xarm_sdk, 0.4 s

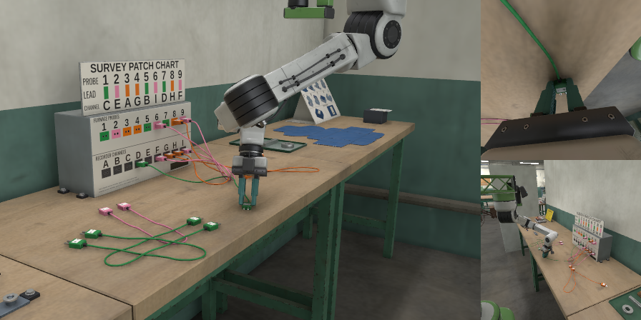R 610 100 19, -15 35 -93, -92 -39 0, 24. Base. Camera -16 1195 449, 50 -83 -24, -86 -52 2
arm.set_servo_cartesian([610.1, 100.2, 18.7, 179.8, 22.2, -67.3])
arm.set_gripper_position(215)
base.move(0.0, 0.0, 0.0)

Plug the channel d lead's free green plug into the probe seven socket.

arm.set_servo_cartesian([641.0, 85.1, 79.7, 179.8, 22.1, -81.2])
arm.set_gripper_position(2)
base.move(-0.1, 0.0, 0.0)
